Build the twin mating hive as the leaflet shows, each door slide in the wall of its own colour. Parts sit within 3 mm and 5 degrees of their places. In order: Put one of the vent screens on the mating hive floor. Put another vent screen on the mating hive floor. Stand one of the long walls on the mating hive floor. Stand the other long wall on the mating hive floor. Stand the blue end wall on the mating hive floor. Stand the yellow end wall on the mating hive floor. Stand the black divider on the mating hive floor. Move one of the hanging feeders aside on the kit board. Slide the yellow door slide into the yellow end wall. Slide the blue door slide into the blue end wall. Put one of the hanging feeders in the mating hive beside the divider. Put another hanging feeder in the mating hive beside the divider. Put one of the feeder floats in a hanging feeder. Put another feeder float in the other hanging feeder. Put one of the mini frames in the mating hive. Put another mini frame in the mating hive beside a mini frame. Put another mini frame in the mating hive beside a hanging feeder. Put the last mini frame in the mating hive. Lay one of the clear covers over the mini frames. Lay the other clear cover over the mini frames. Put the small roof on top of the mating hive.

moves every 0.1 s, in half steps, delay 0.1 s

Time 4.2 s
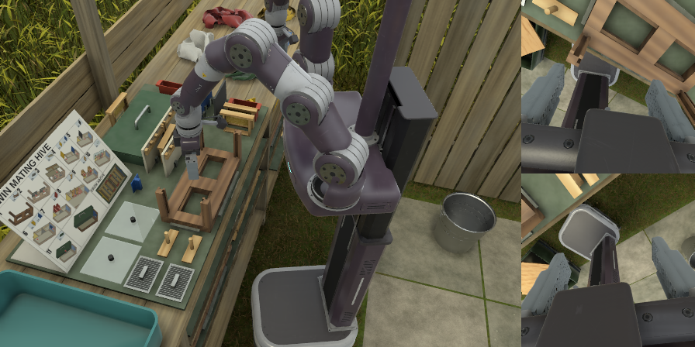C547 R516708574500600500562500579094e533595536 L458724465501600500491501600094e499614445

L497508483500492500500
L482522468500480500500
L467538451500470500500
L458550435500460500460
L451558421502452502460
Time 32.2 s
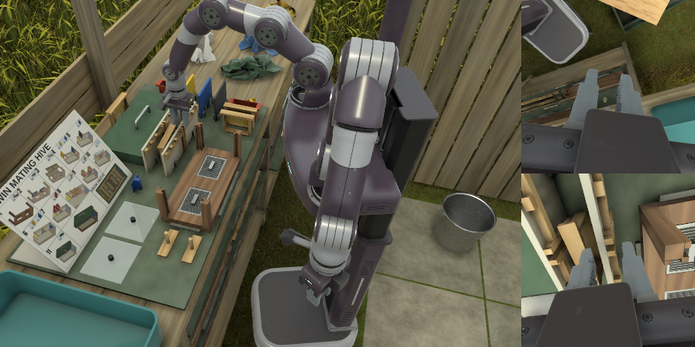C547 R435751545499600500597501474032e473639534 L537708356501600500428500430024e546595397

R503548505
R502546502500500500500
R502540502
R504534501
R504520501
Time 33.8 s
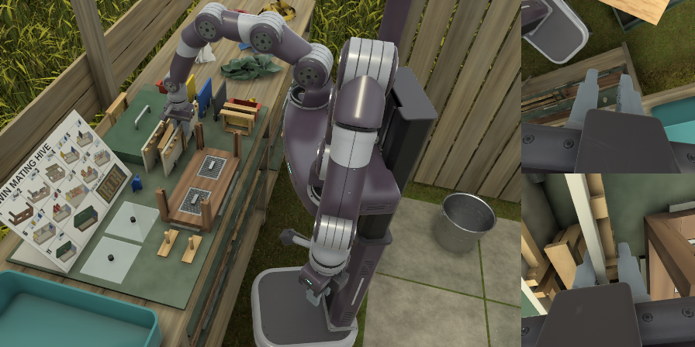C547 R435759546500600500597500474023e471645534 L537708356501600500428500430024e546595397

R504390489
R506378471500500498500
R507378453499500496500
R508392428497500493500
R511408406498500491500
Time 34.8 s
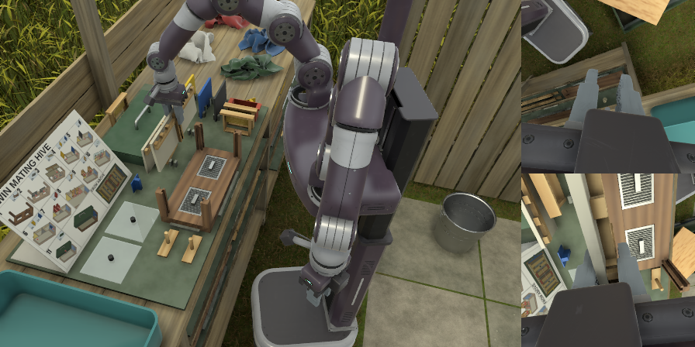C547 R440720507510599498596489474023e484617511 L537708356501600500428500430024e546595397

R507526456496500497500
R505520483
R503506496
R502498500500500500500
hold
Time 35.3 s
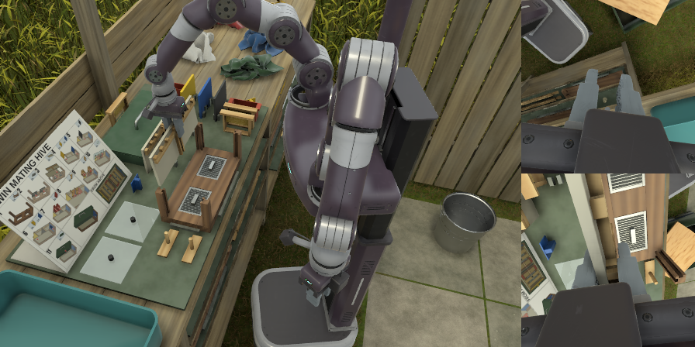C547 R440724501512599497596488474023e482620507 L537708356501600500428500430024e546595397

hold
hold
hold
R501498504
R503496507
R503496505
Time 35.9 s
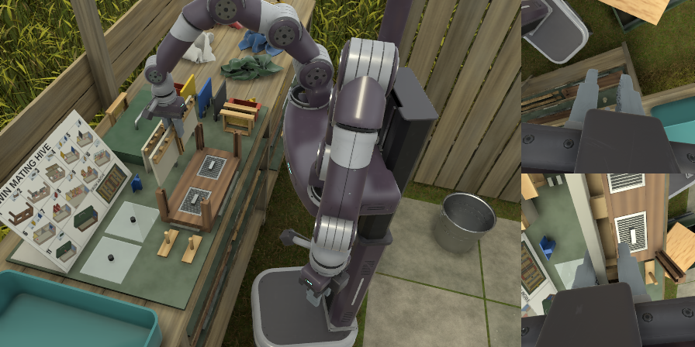C547 R440724501512599497596488474023e482620508 L537708356501600500428500430024e546595397

hold
hold
R504508501
R505518503498500498500
R505518503
R502512502
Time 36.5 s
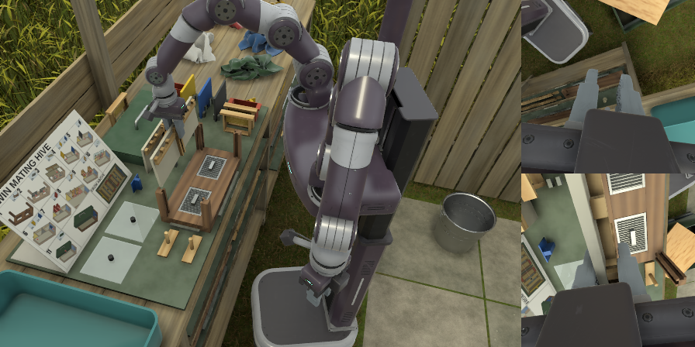C547 R441727501513599497596486474023e480622508 L537708356501600500428500430024e546595397

hold
R500500502
R500498502
R500500502
R504502501501500506500
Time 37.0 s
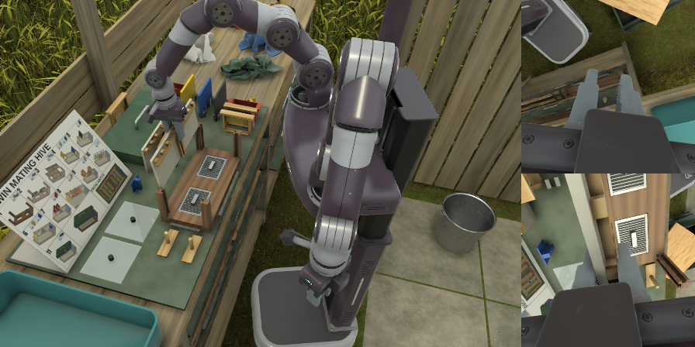C547 R440728502513599497596486474023e480623508 L538708356501600500428500430024e546595397

R508504500502500511500
R513506498504500513500
R513510498504500513500
R513516498502500509500
R510520500503500507500
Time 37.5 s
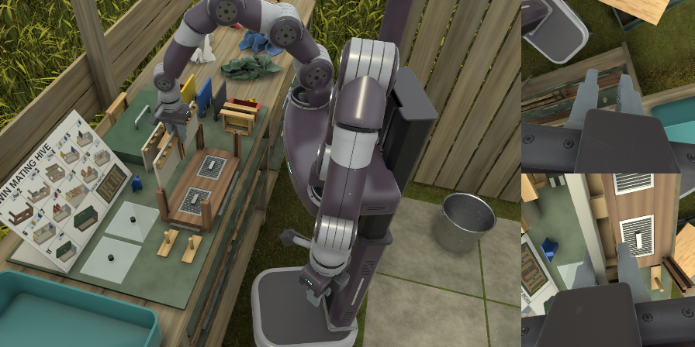C547 R442731501504600499596496474023e482621506 L538708356501600500428500430024e546595397

R506514501
hold
hold
hold
R504520501
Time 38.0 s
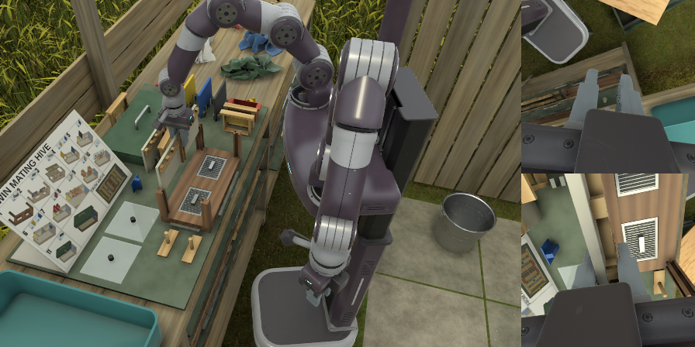C547 R443734501502600500597498474023e482621506 L537708356501600500428500430024e546595397

R504542501
R502560502
R502566502
R504568503
R504564503
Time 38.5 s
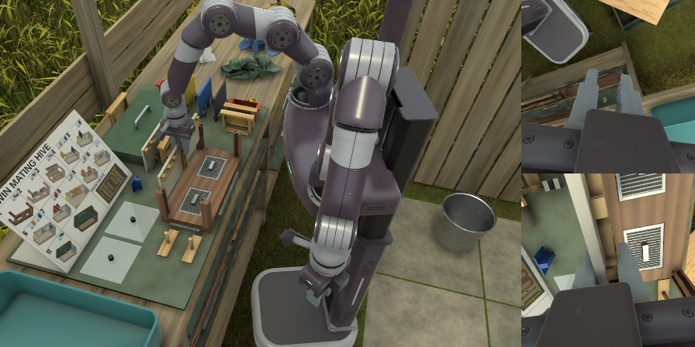C547 R442747501502600500596498474023e475632505 L537708356501600500428500430024e546595397

R504550503
R504536501
R502518500
hold
hold
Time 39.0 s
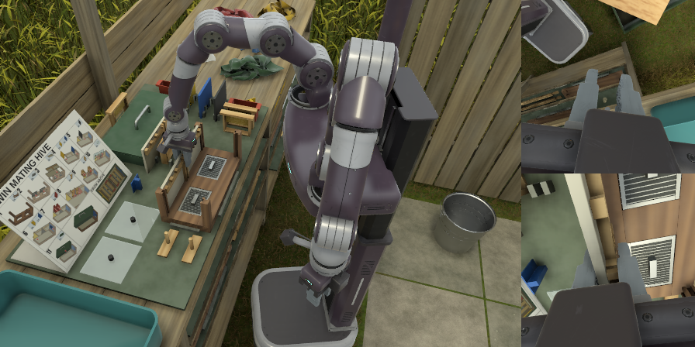C547 R442757501502600500597498474023e472639505 L538708356501600500428500430024e546595397

hold
R504500503500500498513
hold
hold
R502498500
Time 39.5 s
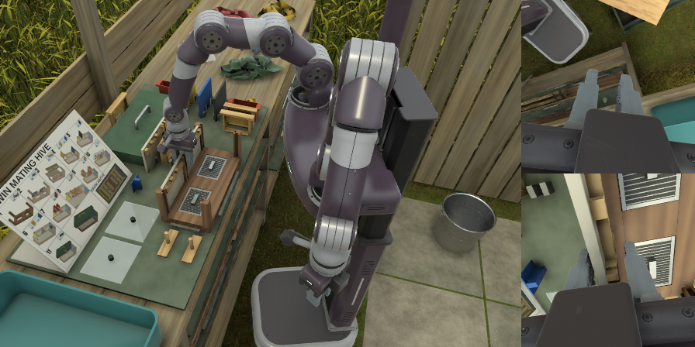C547 R442758501502600500597498474036e472639505 L537708356501600500428500430024e546595397

hold
hold
hold
R502474502
R502448502
R503432505
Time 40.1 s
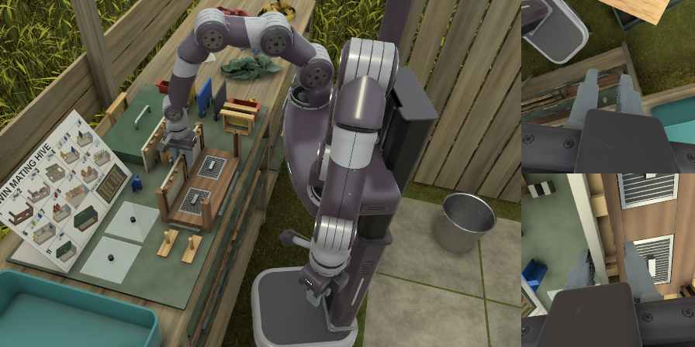C547 R442753501502600501597498474036e474635505 L537708356501600500428500430024e546595397

R506434509500502500500
R509446535498508500500
R514462564496514501507
R518478595491520502500
R522492615491524502500
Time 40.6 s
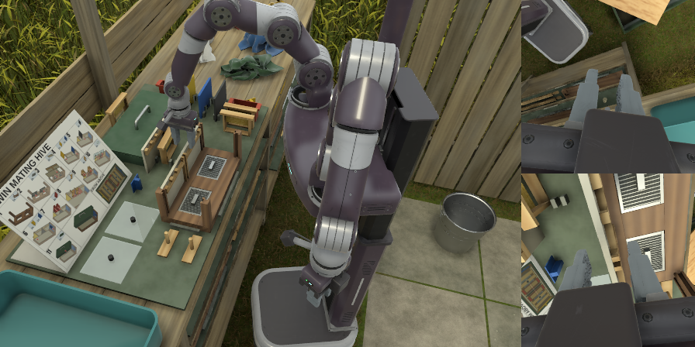C547 R445741513501600497594498465043e480625515 L538708356501600500428501430024e546595397

R526500627491526504500
R527506630493526505500
R527508630493528507500
R526508627493528507500
R525508629493528507500
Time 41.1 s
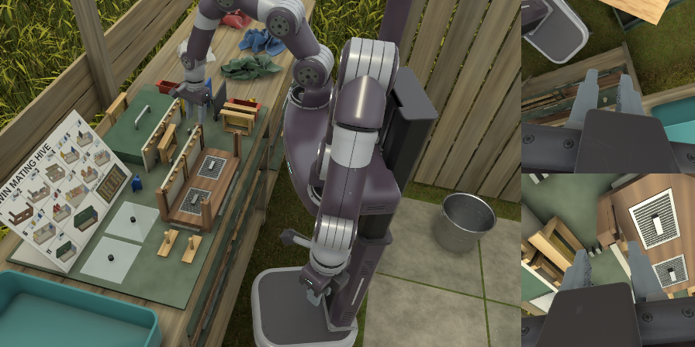C547 R451742546494599489583499444043e485625539 L538708356501600500428500430024e546595397

R525508629495526507500
R525510629495526507500
R525508629495528507500
R524508625495528507500
R521508618496524507500
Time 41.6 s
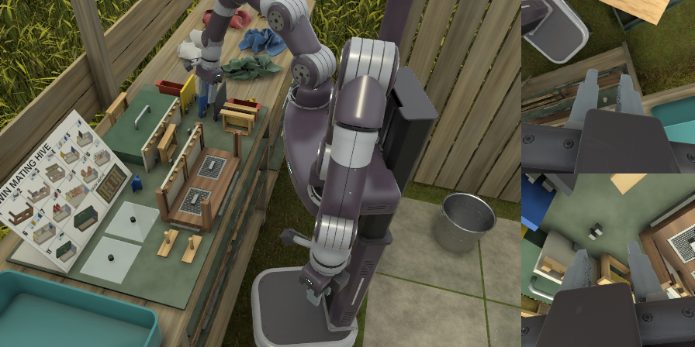C547 R457744579484597484567499426043e494632561 L538708357501600500428500430024e546595397

R519506600497520505500
R514504574499516506500
R508502542
R503500515502504500500
hold
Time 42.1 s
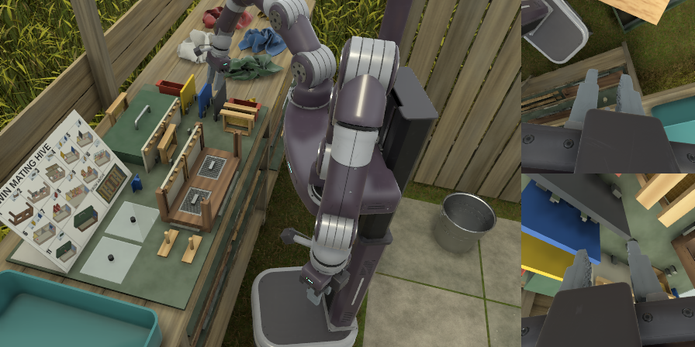C547 R460745596478596484558500418043e499638570 L538708357501600500428500430024e546595397

hold
hold
hold
R500498498
R501498496
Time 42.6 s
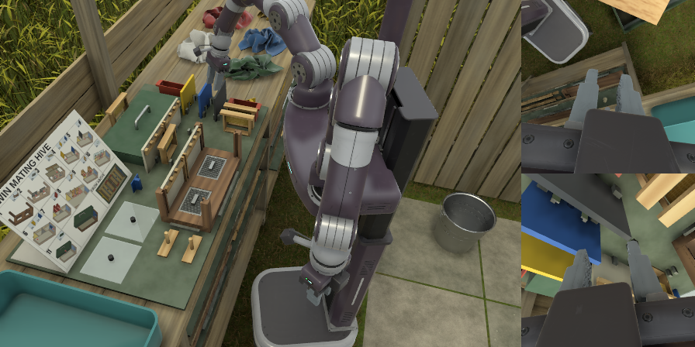C547 R459745596479597485558500418043e499638569 L538708357501600500428500430024e546595397

hold
hold
hold
B500500501
B498497506
B494493517
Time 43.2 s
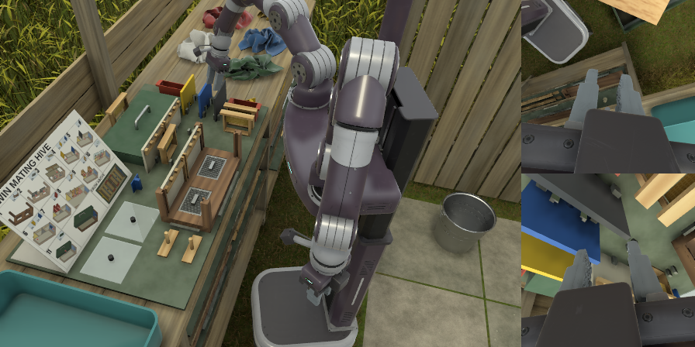C547 R459745595479597485558500418043e499638569 L538708357501600500428500430024e547595397

B489488530
B485483543
B482478553
B479474563
B477472569
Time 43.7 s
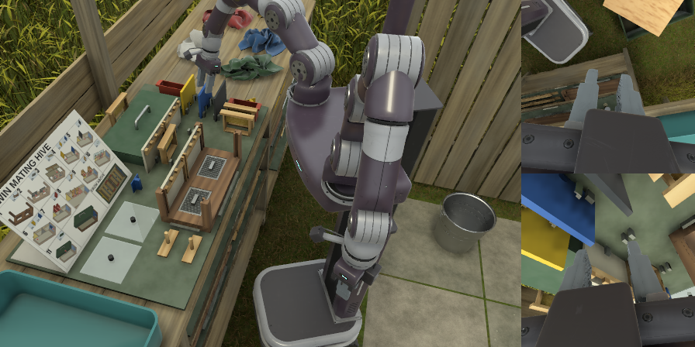C547 R448745588481597482569500427043e490637568 L560708363501600500439500421024e565595406

B475469576
B474467579
B474467580
B474467579
B476469575
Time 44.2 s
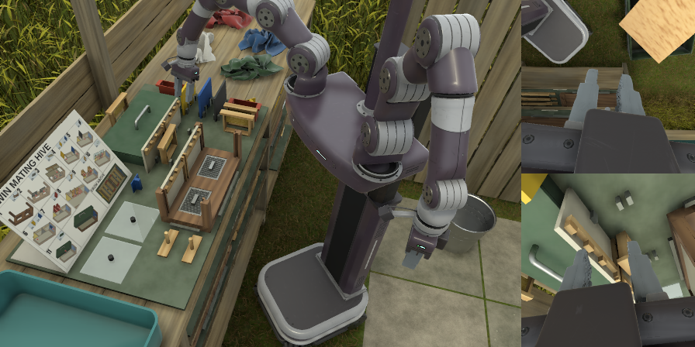C547 R430745571487597478586500449043e475638562 L599708385501600500463500407024e593595428

B478472568
B480475561
B482479552
B486484540
B491489528
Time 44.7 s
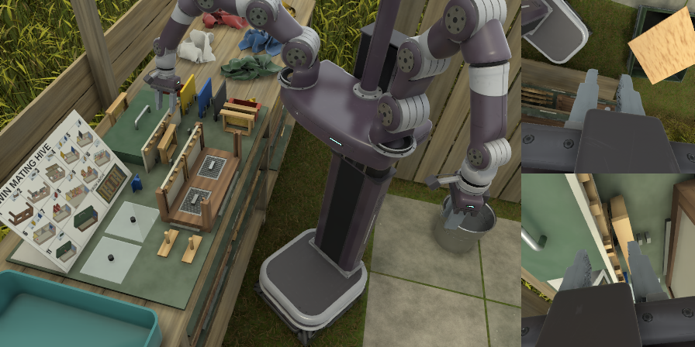C547 R419745554492597475595500470043e465638556 L625708411501600500485500401024e609595449

B495494516
hold
hold
hold
hold
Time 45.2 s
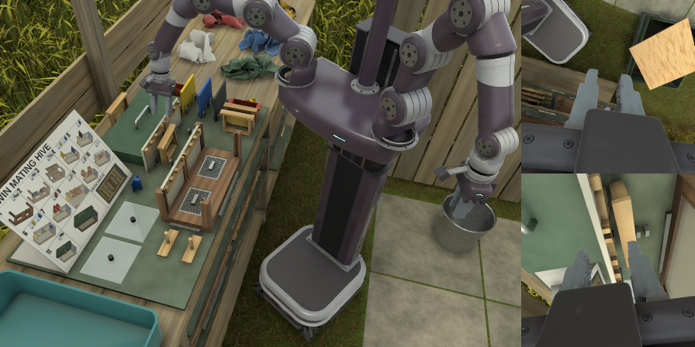C547 R417745550493597475596500474043e464638555 L629708415501600500489500401024e610595452

hold
hold
hold
hold
hold
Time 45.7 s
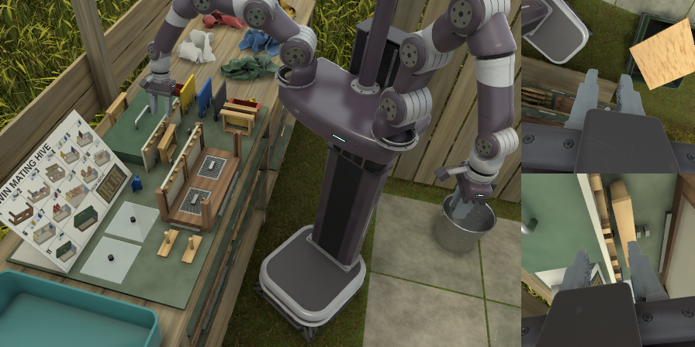C547 R417745550493597475596500473043e464638555 L629708416501600500489500401024e610595452

R497516495
R493530493500498500500
R495524493
R498508498
hold
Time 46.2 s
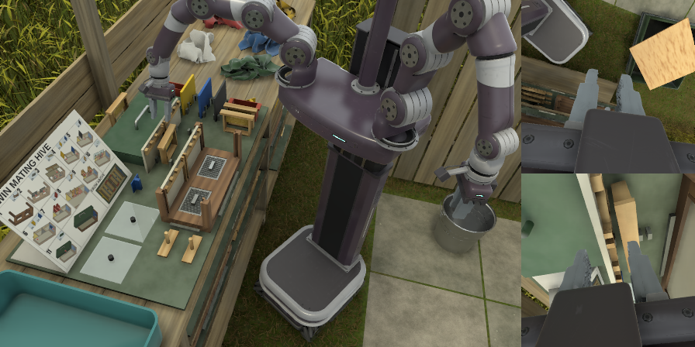C547 R416749549494597475597500474043e462642554 L629708415501600500489500401024e610595452

hold
hold
hold
R502518500
R502536500500500502500
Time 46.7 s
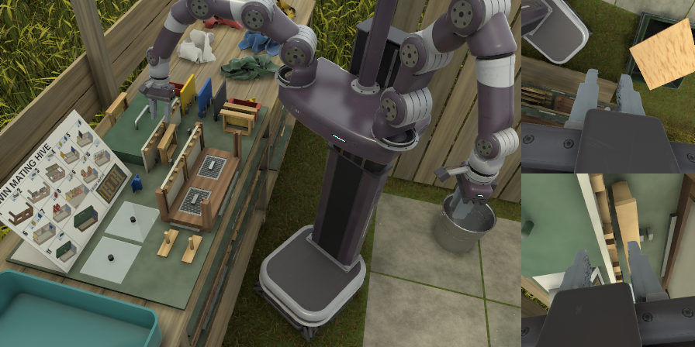C547 R416750549493597475597500474043e462643555 L629708415501600500489500401024e610595452

R502542500
R500532500
R502518500
hold
hold
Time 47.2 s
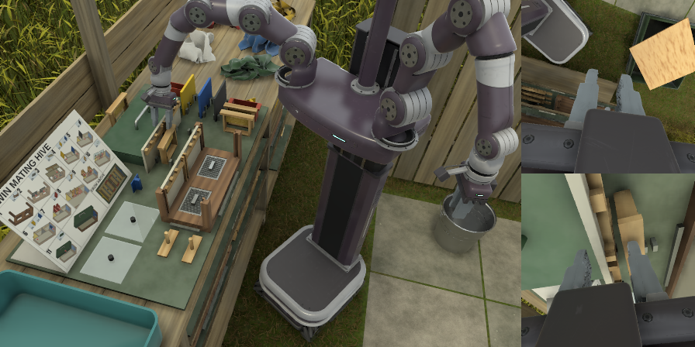C547 R416758549493596475597500474043e461648555 L629708415501600500489500401024e610595452

hold
R502498500500500500460
R502498500500500500460
R500498500500500500461
hold
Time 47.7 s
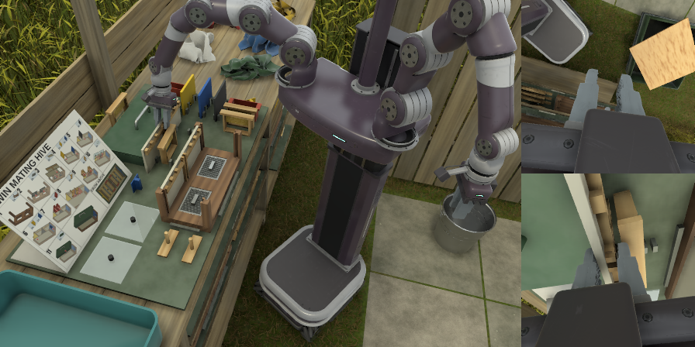C547 R416758549493596475597501474018e461648555 L629708415501600500489500401024e610595452

hold
hold
R502472500
R502444500
R502412498
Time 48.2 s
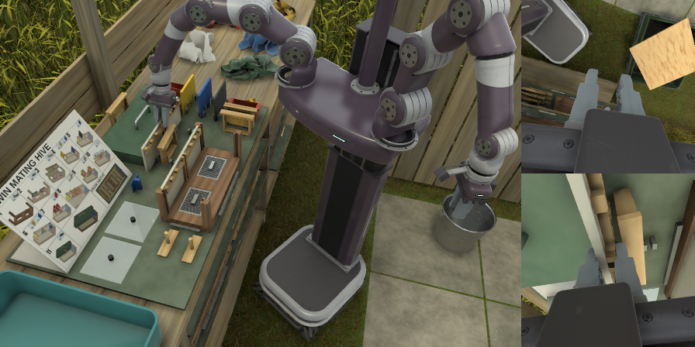C547 R416753549493596475597500474019e462644555 L629708415501600500489500401024e610595452

R505390497500498500500
R510376492500490500500
R515372485500478500500
R526390473500462500500
R536414464500446502500
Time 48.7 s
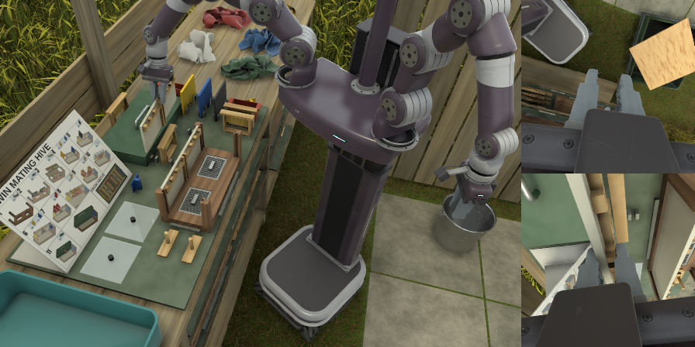C547 R419724546496597474599502489019e471623551 L629708415501600500489500401024e610595452

R545446456500432502500
R551472451500426502500
R553490449498424500500
R553496449498422500500
R553498449498422502500
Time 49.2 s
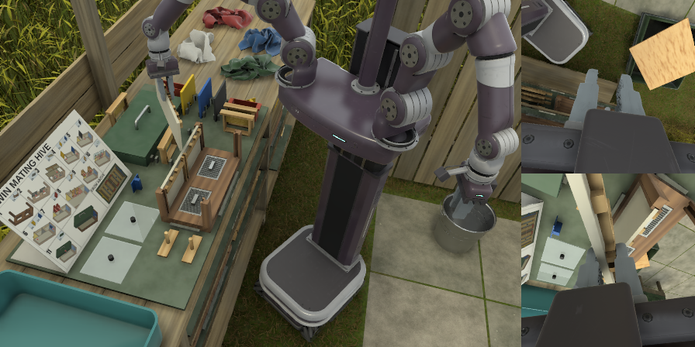C547 R432717533511597476585504553019e476616544 L629708415501600500489500401024e610595452

R553496451498422502500
R553496451498422502500
R553496451498424502500
R550496453498424500500
R550498455496424499500
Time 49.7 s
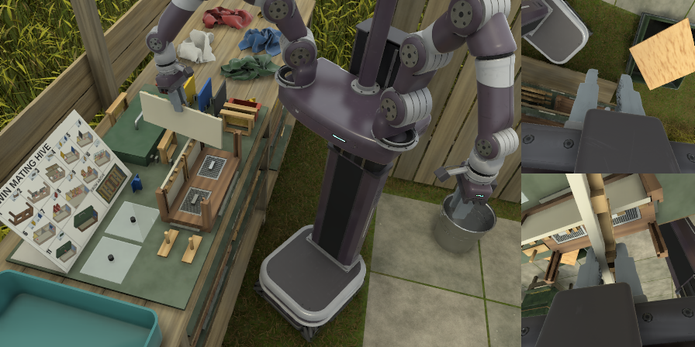C547 R445717521522597487530506595019e480613534 L629708415501600500489500401024e610595452

R548498454496426499500
R550498455496424499500
R550496455496424499500
R550496455496424497500
R548496454496424497500
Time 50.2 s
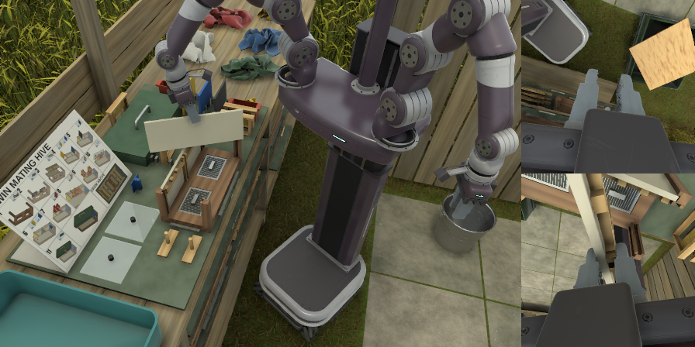C547 R458717509527596502461509592019e486611523 L629708415501600500489500401024e610595452

R548496454496424497500
R546498454498424498500
R544498456498428498500
R540500461498436498500
R535502468496444497500
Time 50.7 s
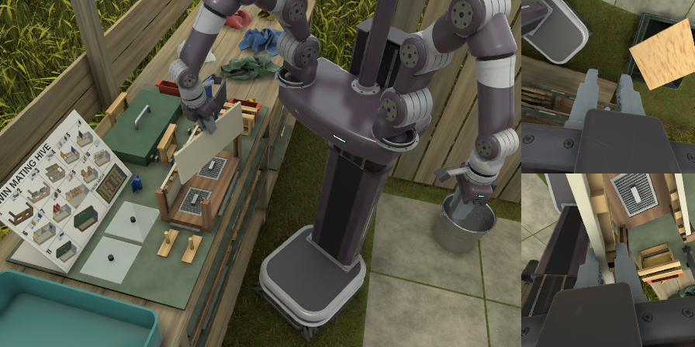C547 R470717497521596518412511547019e493610512 L629708415501600500489500401024e610595452

R525506478498460498500
R517508487498472498500
R507504493
hold
R500498502500500500500
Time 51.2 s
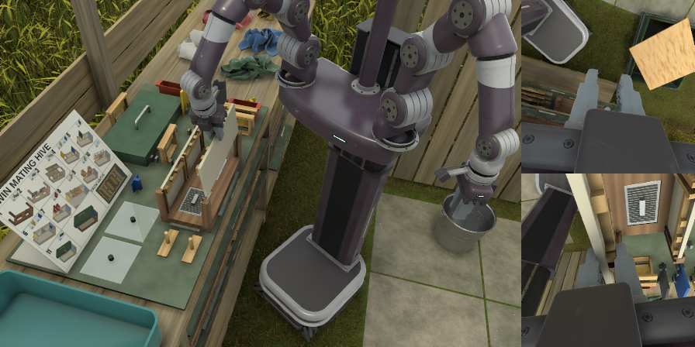C547 R473719493518596521404512526019e496611508 L629708415501600500489500401024e610595452

hold
R501500504
R501510504
R501518506
R499516504
R500510502
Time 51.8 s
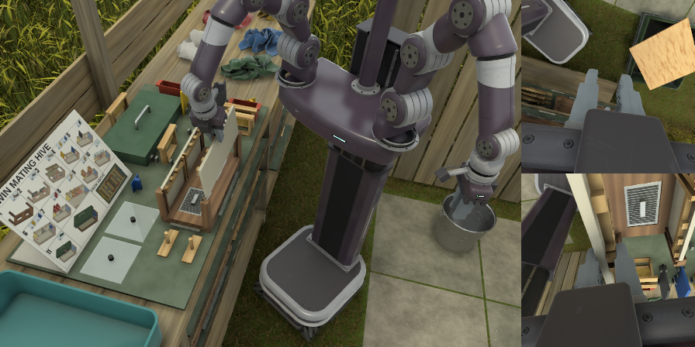C547 R473722494518596521404512526019e494612507 L629708415501600500489500401024e610595452

R498504502
R497502504
R497500504
hold
R504500501501500504500
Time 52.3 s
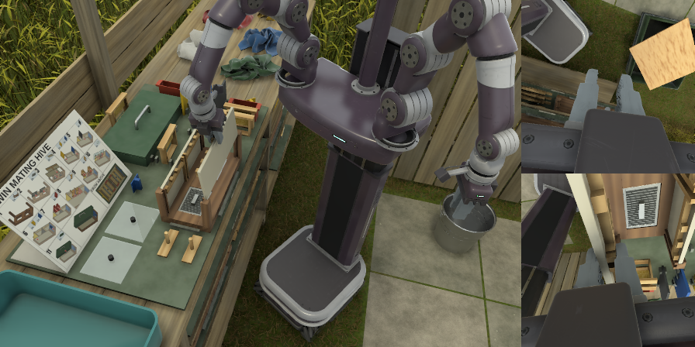C547 R473723494518596521404512526019e493613507 L629708415501600500489500401024e610595452

R510504500502500509500
R515506499504500513500
R513510496504500513500
R511516498502500509500
R510520500501500506500
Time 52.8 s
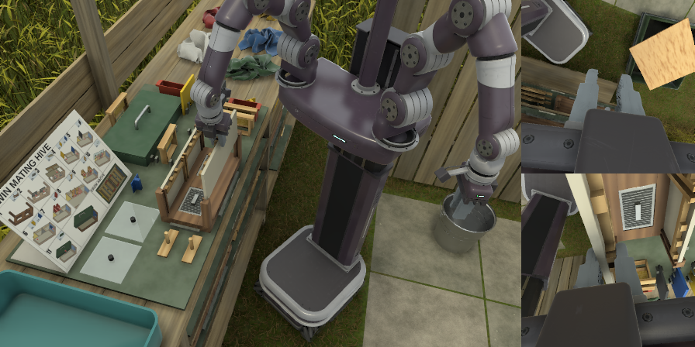C547 R475726493509597524403502526019e497613505 L630708415501600500489500401024e610595452

R506514501
hold
hold
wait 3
R501498504
hold
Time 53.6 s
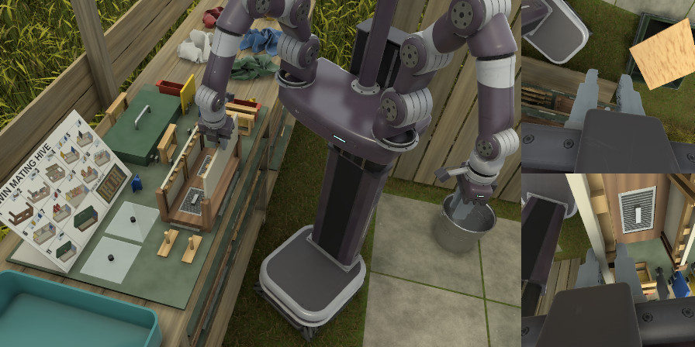C547 R476728493507597524403500526019e497614504 L629708415501600500489500401024e610595452

R501496504
hold
hold
R502520502
R502544502
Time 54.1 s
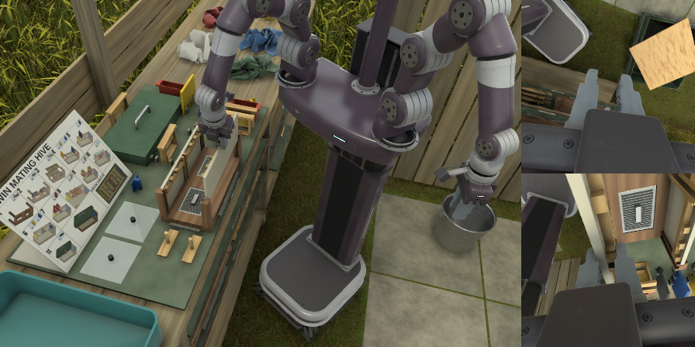C547 R476728493507597524403501526019e496615503 L629708415501600500489500401024e610595452

R502558502
R500564502
R502568502
R502564502
R502550502
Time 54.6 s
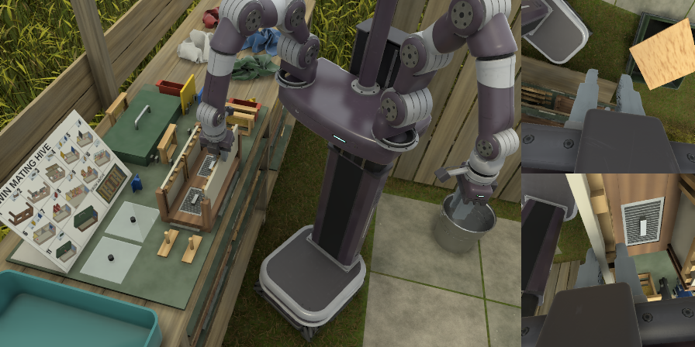C547 R476745493507597525403501526019e490627497 L629708415501600500489500401024e610595452

R502536502
R502518502500500500500
R502506502
hold
hold
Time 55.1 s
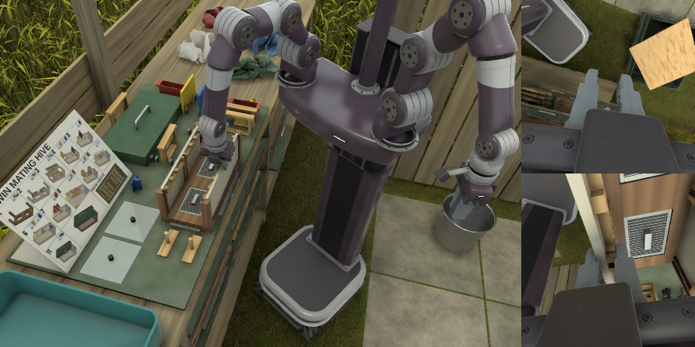C547 R475751493507597524403500526019e488632495 L629708415501600500489500401024e610595452

R502498502500500500513
hold
hold
R500500502
hold
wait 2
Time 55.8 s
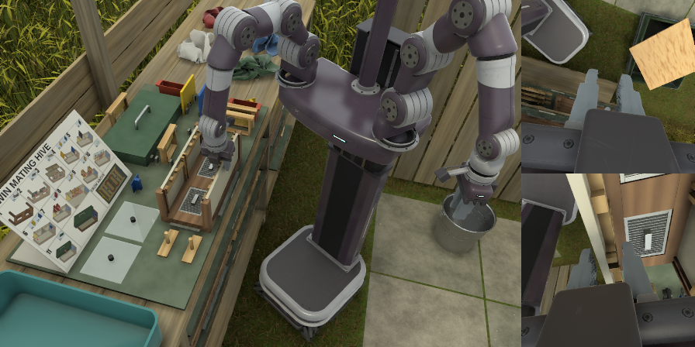C547 R475751493507597525403500526032e488632495 L629708415501600500489500401024e610595452

R502476502
R501454504500502500500
R499446516500510500500
R496454530500522500500
R492468551500538500500
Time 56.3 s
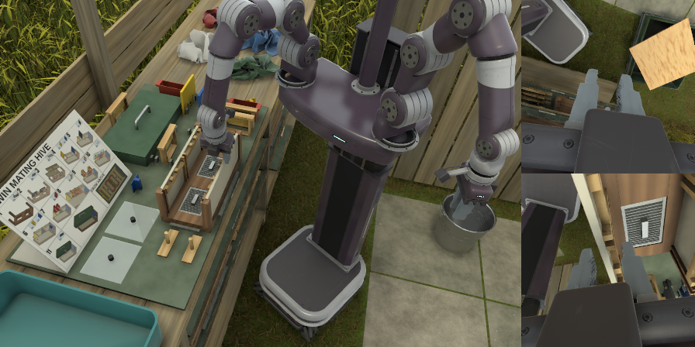C547 R475742496509597524406500533032e490624500 L630708415501600500489500401024e610595452

R488480571500554500500
R484492589502566500500
R483500596502574500500
R482504600500578500500
R482506600500578500500
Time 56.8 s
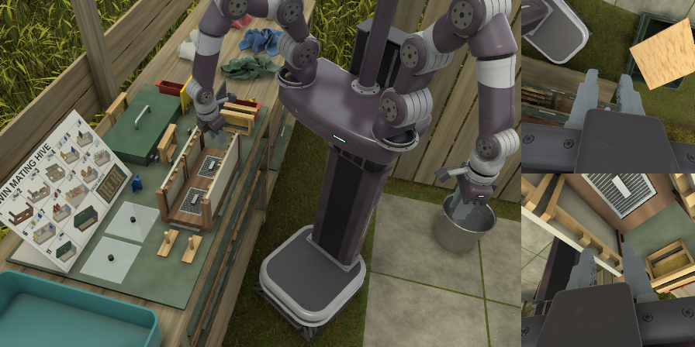C547 R471740517520597514440501580032e482621519 L629708415501600500489500401024e610595452

R482506602502580500500
R480506600502578500500
R480506600502578500500
R480506598502578500500
R478506600502580500500
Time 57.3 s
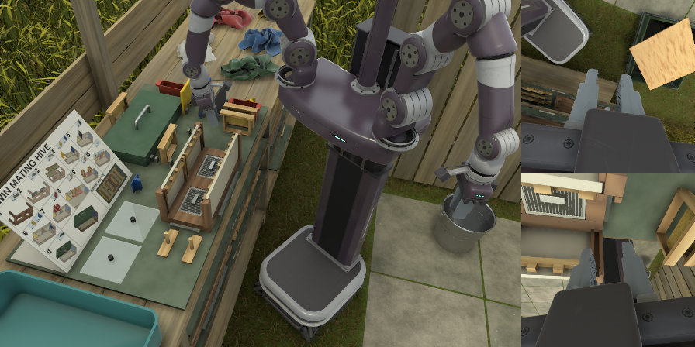C547 R466741543525597497507501600032e476622543 L629708415501600500489500401024e610595452

R478508600502578500500
R478508600502578500500
R478506600502578500500
R476506599502578500500
R474506599502578500500
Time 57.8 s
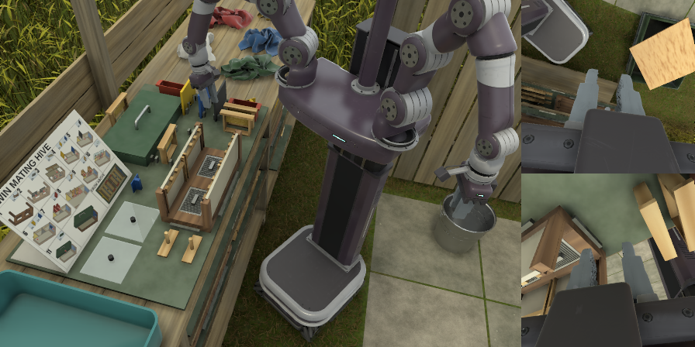C547 R460743568518597481570501571032e478627566 L629708416501600500489500401024e610595452

R474508601502580500500
R476508601502578500500
R476508601502578500500
R474508599502576500500
R478510587502568500500
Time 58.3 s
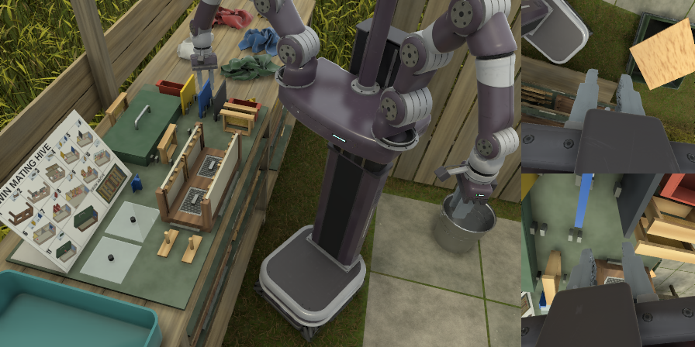C547 R453745595502596474600501508032e482634584 L629708416501600500489500401024e610595452

R481514574502558500500
R486518552502542500500
R491522533502528500500
R495516515
R499506504
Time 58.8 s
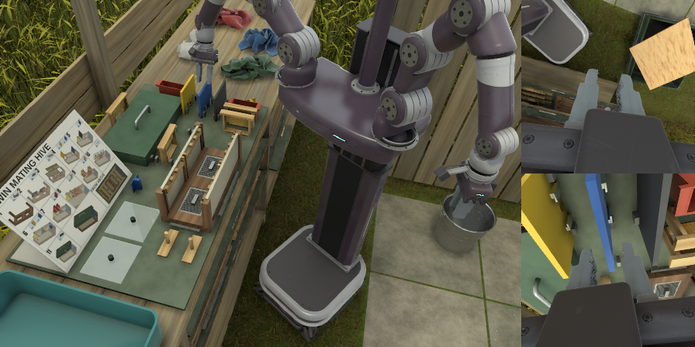C547 R449749608493596475597500474032e483641591 L629708416501600500489500401024e610595452

hold
R500498498500500500500
hold
R500498498
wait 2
R501498496
R501498494
hold
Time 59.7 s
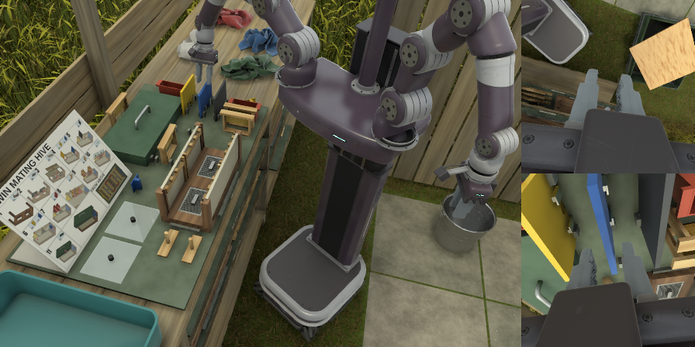C547 R449749607493597475597500474032e483641591 L629708416501600500489500401024e610595452

hold
hold
R500518498
R500536498
R500546498
